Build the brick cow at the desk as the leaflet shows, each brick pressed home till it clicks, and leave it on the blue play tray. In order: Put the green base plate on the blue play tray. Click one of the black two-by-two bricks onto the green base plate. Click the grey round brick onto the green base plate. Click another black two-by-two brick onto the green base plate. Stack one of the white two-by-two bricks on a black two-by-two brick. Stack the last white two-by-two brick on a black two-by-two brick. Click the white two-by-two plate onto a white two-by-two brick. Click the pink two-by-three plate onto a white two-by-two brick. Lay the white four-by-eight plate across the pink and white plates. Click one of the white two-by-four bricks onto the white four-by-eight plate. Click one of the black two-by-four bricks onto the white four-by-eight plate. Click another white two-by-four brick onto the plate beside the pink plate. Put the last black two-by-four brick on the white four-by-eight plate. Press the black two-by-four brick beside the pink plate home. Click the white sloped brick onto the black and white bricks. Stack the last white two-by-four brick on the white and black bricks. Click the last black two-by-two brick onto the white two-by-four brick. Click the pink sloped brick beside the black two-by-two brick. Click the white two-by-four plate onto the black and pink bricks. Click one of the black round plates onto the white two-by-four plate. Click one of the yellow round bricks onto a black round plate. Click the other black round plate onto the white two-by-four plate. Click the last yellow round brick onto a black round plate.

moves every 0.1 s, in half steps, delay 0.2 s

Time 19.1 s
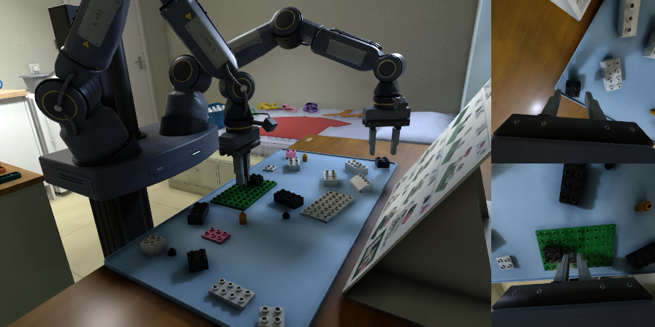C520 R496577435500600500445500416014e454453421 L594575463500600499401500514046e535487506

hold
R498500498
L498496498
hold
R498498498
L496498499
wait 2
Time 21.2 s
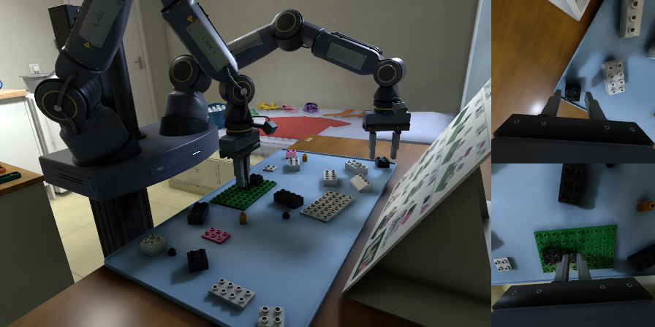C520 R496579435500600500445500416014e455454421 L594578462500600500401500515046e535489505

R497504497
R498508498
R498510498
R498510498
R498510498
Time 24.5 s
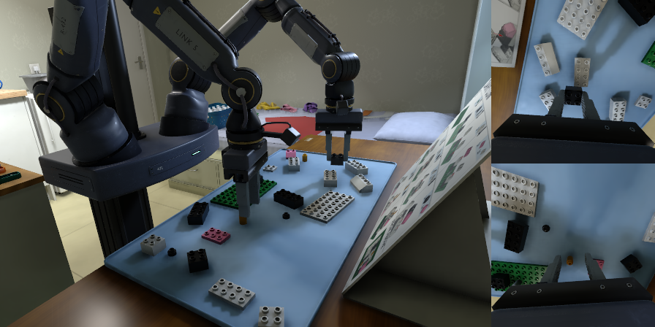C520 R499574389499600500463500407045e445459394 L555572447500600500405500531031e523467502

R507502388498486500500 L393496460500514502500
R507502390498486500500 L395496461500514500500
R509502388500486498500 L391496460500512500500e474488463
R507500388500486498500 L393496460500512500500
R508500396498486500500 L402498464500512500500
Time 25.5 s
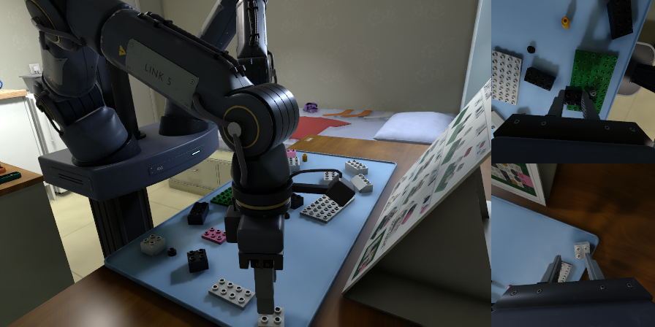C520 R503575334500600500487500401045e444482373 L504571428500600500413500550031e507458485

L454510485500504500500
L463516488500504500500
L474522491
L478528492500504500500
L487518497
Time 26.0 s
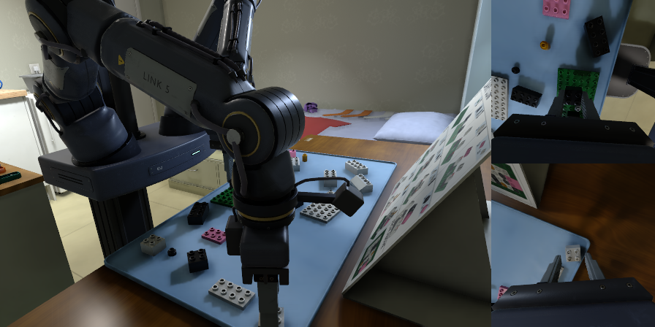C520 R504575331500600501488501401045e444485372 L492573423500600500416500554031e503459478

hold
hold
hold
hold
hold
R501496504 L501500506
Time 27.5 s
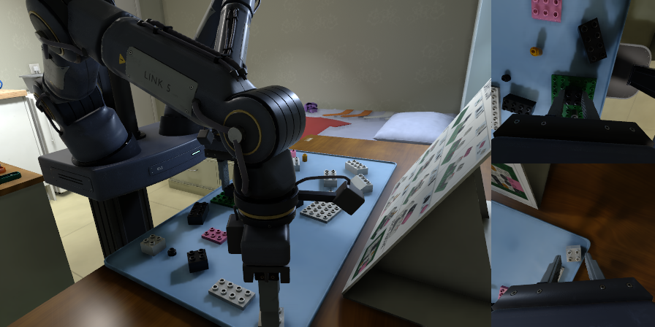C520 R504575331500600500488500401045e445485372 L490577422500600500417500555031e502461475

R499500504 L498504500
R498510502 L500502502
R500518500498502500500 L501500506
R500524500 L503500503
R500522502
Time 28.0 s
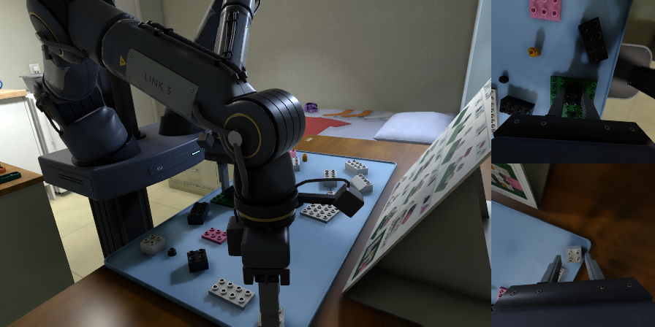C520 R504577331500600500488500401045e445485372 L489579422500600500417500555031e502462474

R498516502 L498500502
R498510502 L495500503
L497504503
L500506502
L500512502
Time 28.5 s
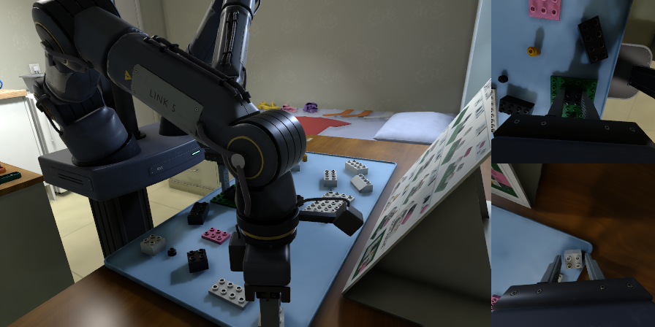C520 R504581331500600500488500401045e446488371 L489579422500600500417500555031e502462474

L500518502
L500516502
hold
L500514502500498500500
R500498500
hold
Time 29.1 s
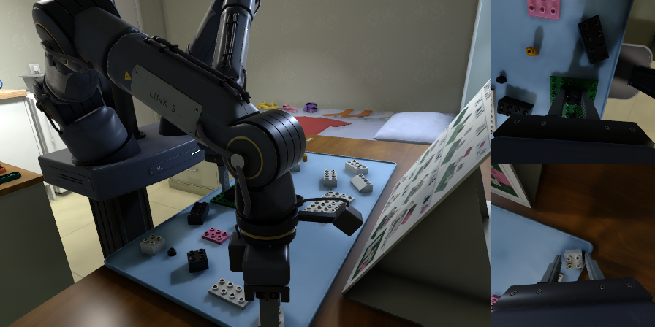C520 R504581331500600500488500401045e446489371 L489580422500600500417500555031e502463473

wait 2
L500506502500500500510
R498498502500500500460 L498500502500500500508
R498498502500500500460 L498498502
R498496502500500498460
hold
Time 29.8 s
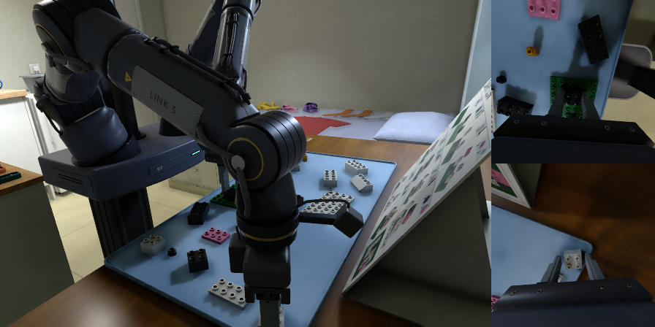C520 R504582331500600500488500401045e446489371 L489580422500600500416500555031e502463473

R498496502500500500500
R500498502500500500464
hold
hold
R498496502 L500496502
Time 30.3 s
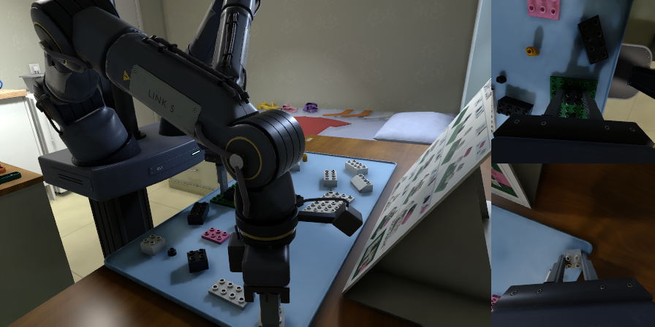C520 R504581331500600500488500401031e446488371 L489580422500600500416500555039e502463473

R497482507 L501482504
R498468511 L502468508
R498464519500502500500 L515462532
R494470530500504500500 L531466557500498500507
R492474549500508500500 L546474580
R490478566500510500500e485454516 L551482593500498500500
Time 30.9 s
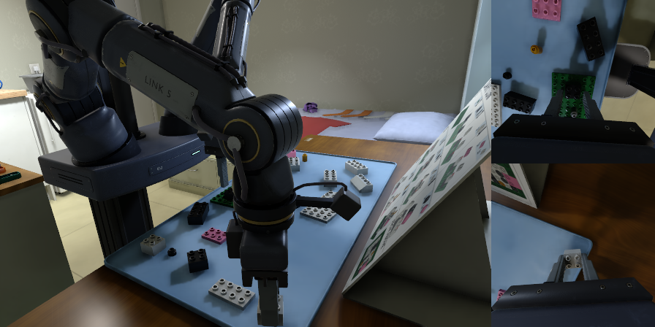C520 R504577332500600500487500401031e444484372 L490575423500600500417500555039e502459478

R488486585500512502500 L554488597500498500500
R483492600500514500500 L554488597500498500500
R482494608500514500500 L554488597500498500500
R481494611500514500500 L554488599
R481494611500516500500 L554488597502498500500
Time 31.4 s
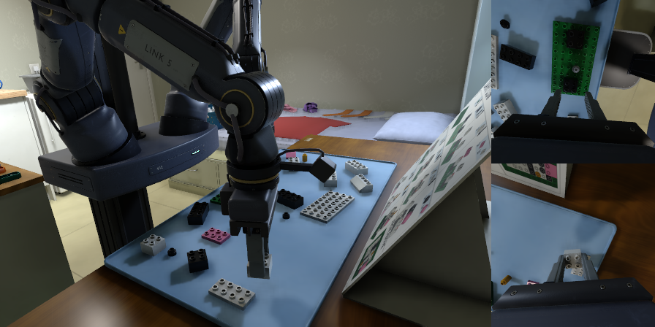C520 R501572347500600500479500402031e441471378 L502570445500600500415500553046e506451499

R481496612502516500500 L554488597502496500500
R481494612502516502500 L550488591
R480494609500516502500 L544490581
R481494611500516500500 L535492566
R481496611500516500500 L524494546
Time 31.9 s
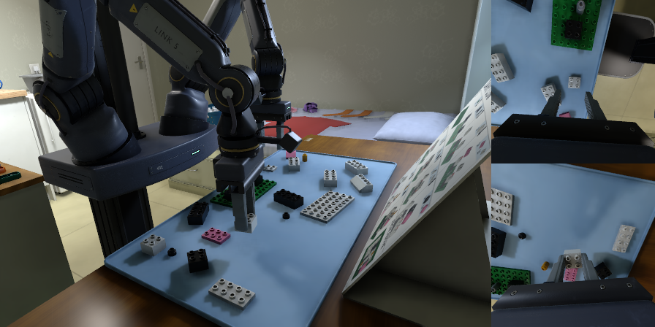C520 R497571376500600500466500406031e440459389 L516567470500600500414500551046e505447520

R481496611500516500500 L513496524
R482496608500514500500 L504498507500498498500
R482496604502514500500
R483500592502514500500 L498498498500500500500
R488508566502510500500
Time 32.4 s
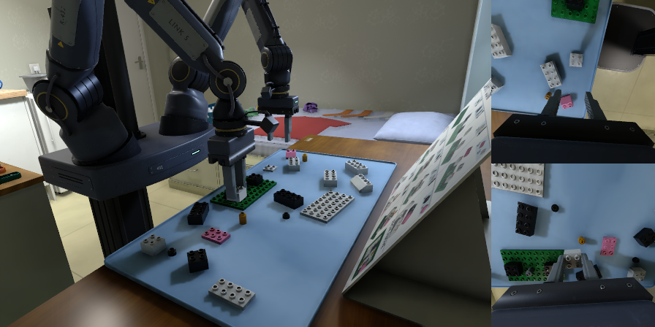C520 R492570407500600499452499412031e442451404 L523566482500600500414500551046e503446527

R491514545500506500500
R494510522
hold
hold
hold
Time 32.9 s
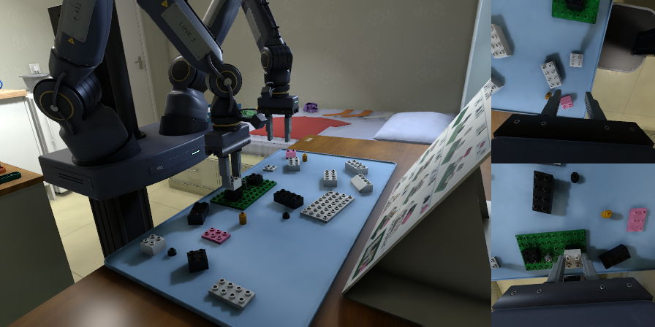C520 R489572423500600500445500417031e446449413 L523566482500600500414500551046e503446527

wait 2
R498500498 L498500498
hold
R498500498
L498498500
hold
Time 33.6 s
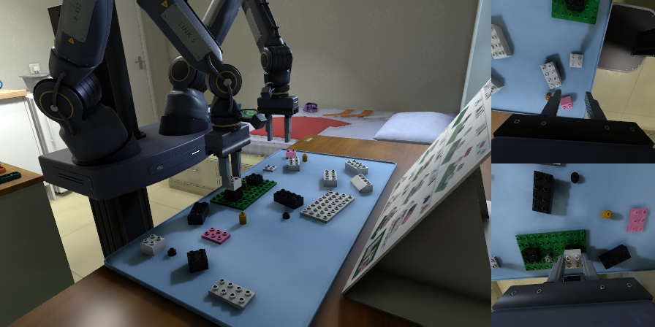C520 R489572423500600500445500416031e446449413 L523566482500600500414500551046e503446527

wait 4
R500502500
R500508500
R500508498
R500504498
R498500500
R497500503
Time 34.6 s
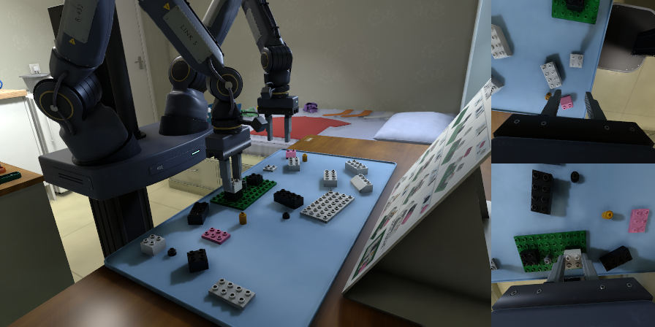C520 R490574422500600500445500416031e447450413 L523566482500600500414500551046e503446527

hold
R498500502
R498500500
R498500498
R498504498
R498508498
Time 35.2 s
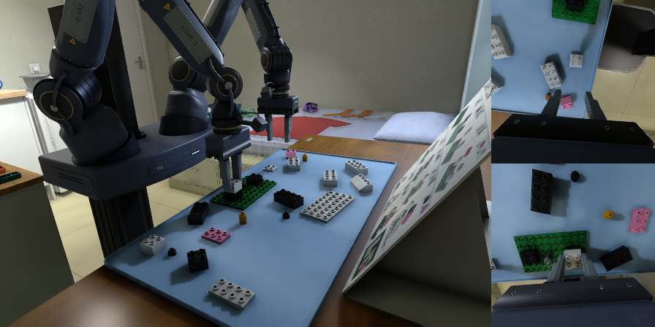C520 R490574423500600499445500416031e447450413 L523566482500600500414500551046e503446527

R498514500
R498518500
R498516500
hold
hold
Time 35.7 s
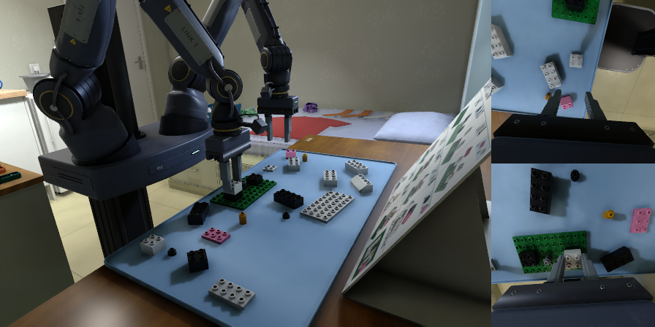C520 R490575423500600500445500416031e448451413 L523566482500600500414500551046e503446527

hold
hold
R498506500500500500510
R498500500500500500508
R498498500
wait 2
R498496500
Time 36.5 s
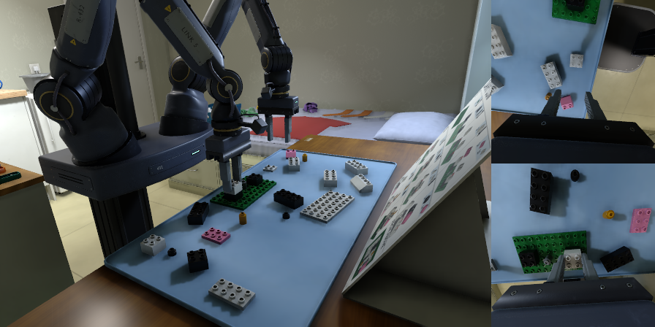C520 R490575423500600500445500417033e448451413 L523566482500600500414500551046e503446527

R498482498
R495468495
R484466483
R473472469500500500507
R468484464
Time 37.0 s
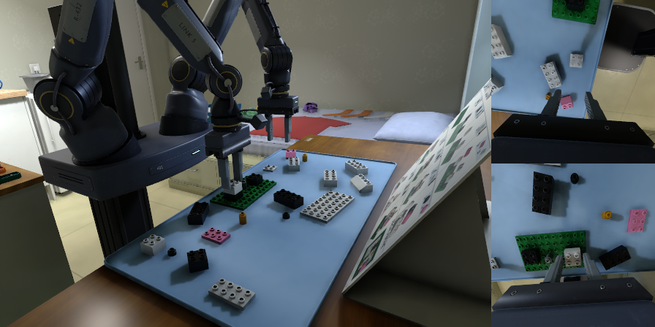C520 R489572422500600500445500417039e445449413 L523566482500600500414500551046e503446527

R467494462
R456504450
R447508436
R434512422500498500500
R431514417e451504451
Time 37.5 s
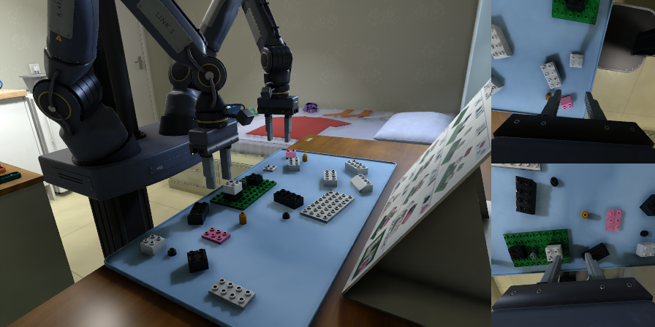C520 R482568413500600500445500416046e436446408 L523566482500600500414500551046e503446527

R429514415e451506451
R429516415e454506459
R434514420500498500500 L498498500
R439514427
R453510445
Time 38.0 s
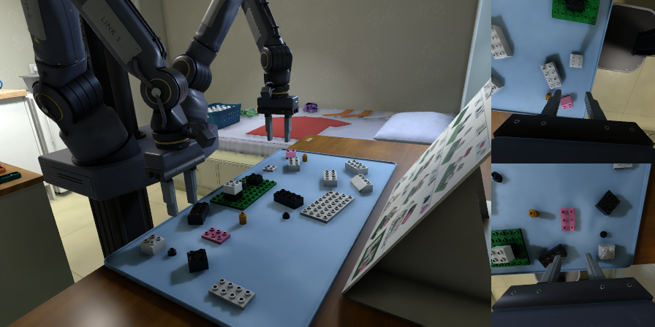C520 R466572394500600500446500416046e424446396 L523566482500600500414500551046e503446527

R467508460
R484504481
R493502495
R498500500
hold
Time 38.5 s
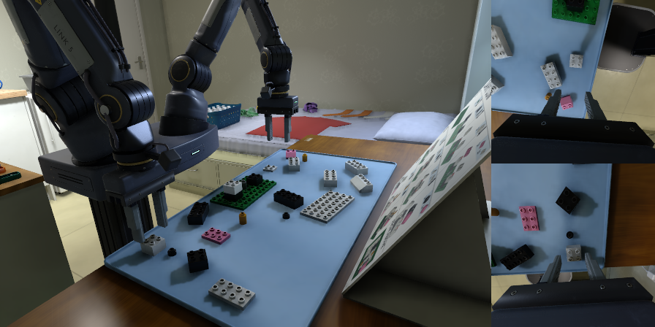C520 R453575378500600500447500415046e417448390 L523566482500600500414500551046e503446527

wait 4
R500500502
hold
R498498502
hold
hold
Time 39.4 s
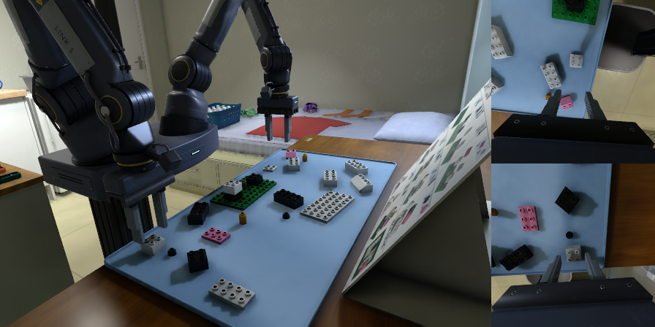C520 R454575378500600500447500415046e418448390 L523566482500600500414500551046e503446527

hold
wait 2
R500510500
R500522498500498500500
R500528498
R498524500
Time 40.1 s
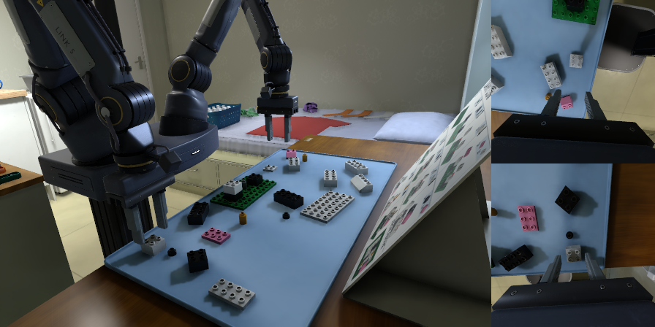C520 R454576378500600500447500415046e418448390 L523566482500600500414500551046e503446527

R498516500
R498510502
R500504500
hold
hold
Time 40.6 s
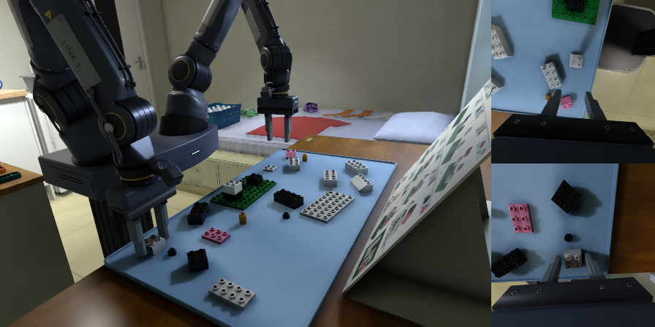C520 R453581378500600500447500415046e422451388 L523566482500600500414500551046e503446527

R498498502500500500460
R498498500500500500460
R498498500500500500460
R500500500500500500461
hold
hold
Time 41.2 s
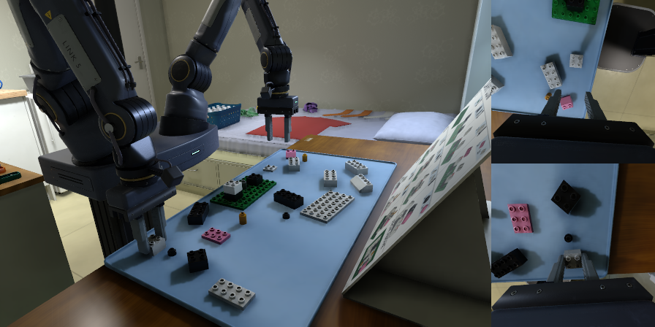C520 R453581378500600500447500415031e422451388 L523566482500600500414500551046e503446527

R498496502
R501482504
R504468509
R509464514
R515468523
R526472537
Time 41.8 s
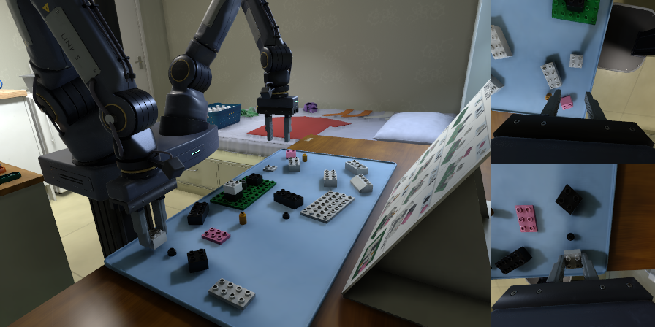C520 R454577379500600500447500415031e420450389 L523566482500600500414500551046e503446527

R538476553500502500500
R550478569
R558480582
R564482587
R566484588
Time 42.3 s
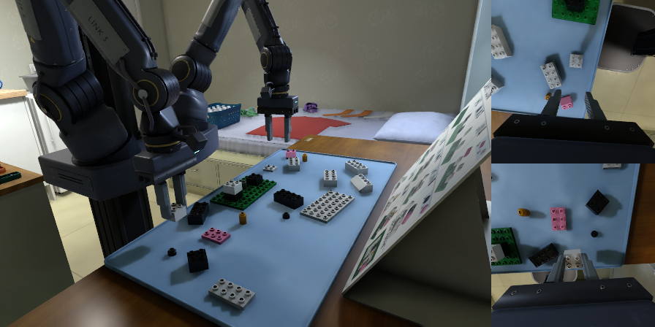C520 R464571392500600500447500415031e422446396 L523566482500600500414500551046e503446527

R566482590500502500500
R566484590
R566486590
R564492587
R561498585502502500500
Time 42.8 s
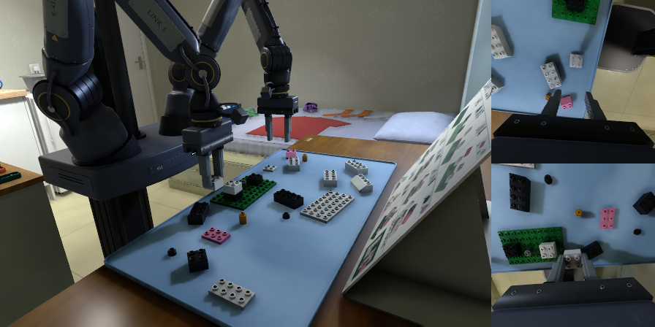C520 R480567412499600499446499416031e434445407 L523566482500600500414500551046e503446527

R561502583
R550506569
R540510553
R529512541
R524514534
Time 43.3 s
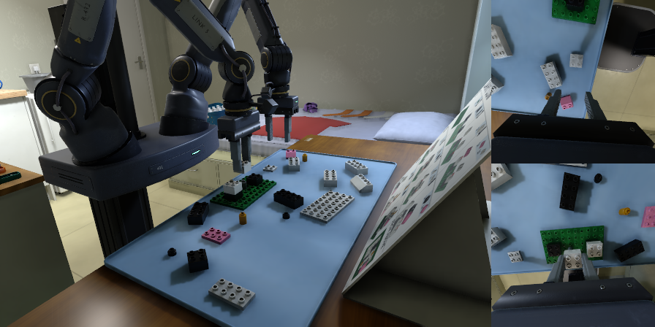C520 R497567435499600500445499416031e447449418 L523566482500600500414500551046e503446527

R521520530500500498500
R517524523
R509516512
hold
hold
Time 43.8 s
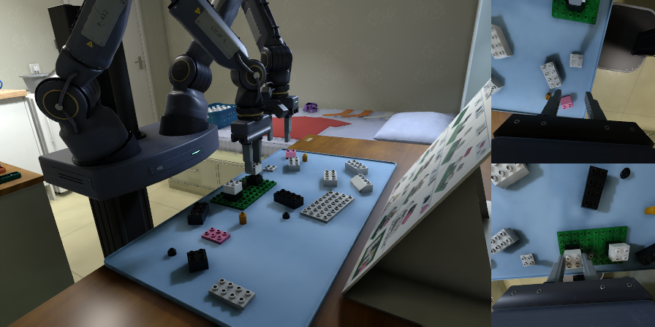C520 R503572442500600500445500417031e455453424 L523566482500600500414500551046e503446527

hold
hold
hold
R496498499
R495498497
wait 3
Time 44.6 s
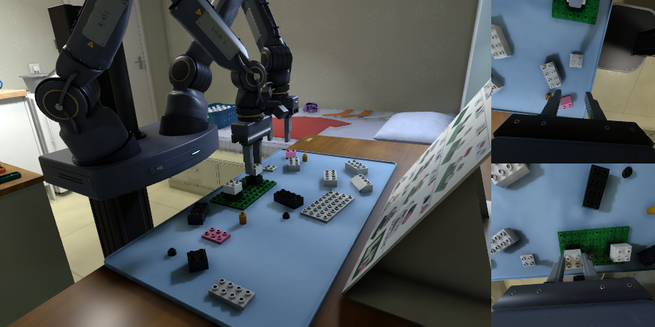C520 R503572443500600500445500417031e456454425 L523566482500600500414500551046e503446527

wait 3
R498504500
R500508500500502500500
R500508500
R500504500
R496502501
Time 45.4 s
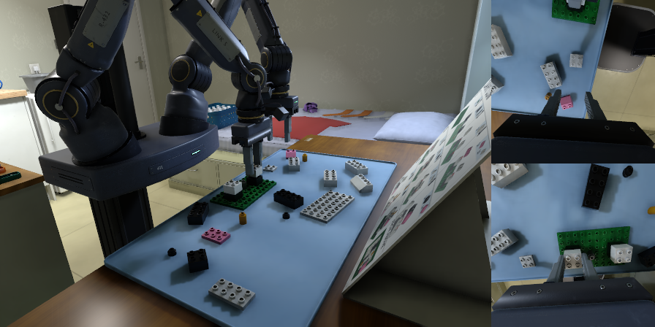C520 R503573443500600500445500417031e456454425 L523566482500600500414500551046e503446527

R494500501
R497500503
R500500502
R500500498
R497500497
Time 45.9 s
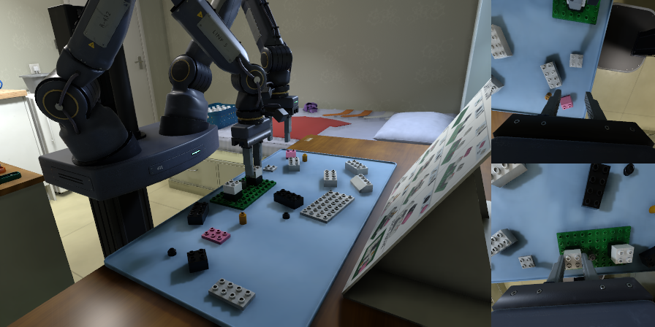C520 R503574443500600500444500417031e457455425 L523566482500600500414500551046e503446527

R497504497
R498508498
R498514498
R498518498
R498516498
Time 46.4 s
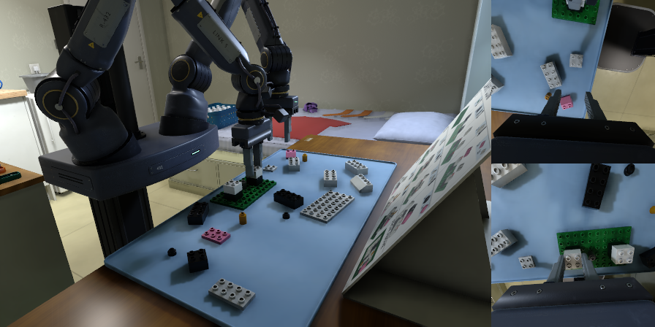C520 R503574443500600500444500417031e457455425 L523566482500600500414500551046e503446527

hold
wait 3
R498506498500500500510
R498500500500500500508
R498498500e500502492
hold
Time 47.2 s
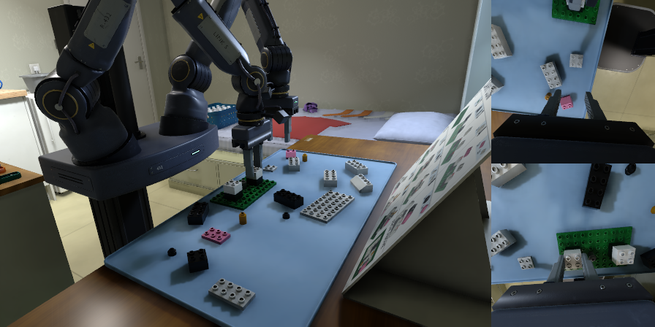C520 R503575443500600500444500417031e457455425 L523566482500600500414500551046e503446527

hold
R496496499 L496500499
R498482498 L489508488
R496468493 L480518474
R487464470 L470530457
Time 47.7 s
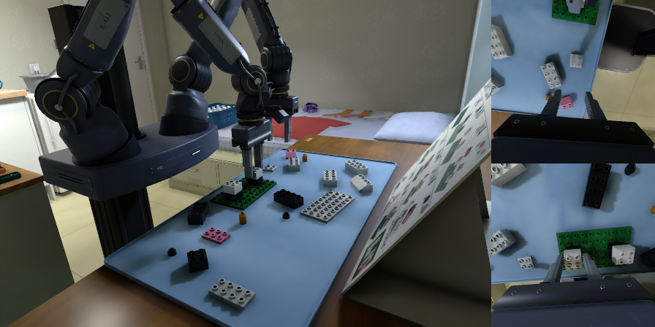C520 R503575443500600500444500417039e457455424 L523566482500600500414500551046e503446527

R475472442500500500507 L462538449
R463484416500502500500 L465534452
R459494403 L474524465
R455498395 L486512481
R457500397500502500500
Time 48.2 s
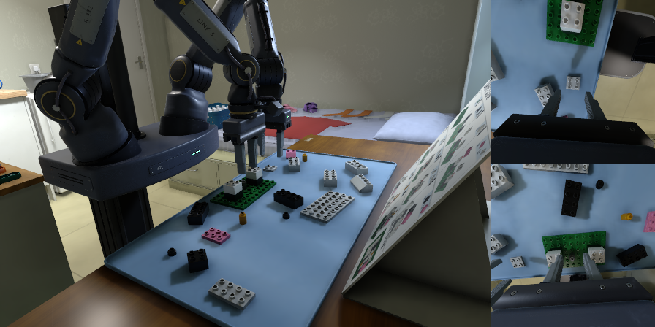C520 R499568432500600500444500417039e449450417 L516573472500600500414500551046e508450515

R457498397
R458498399
R455500397
R457500397
R461500406500502500500
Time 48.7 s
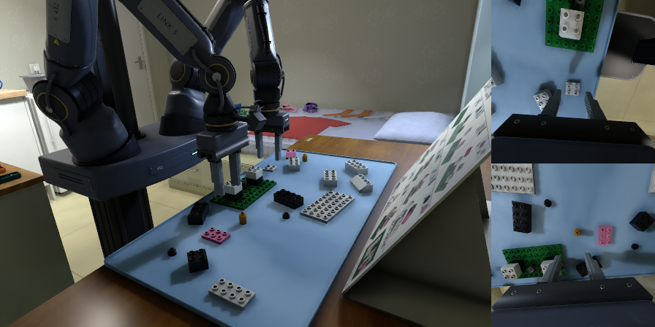C520 R487568403500600500443500418046e438449403 L515575469500600500414500551046e509451512

R465500415
R471500433
R479500451
R489500476
R496498493
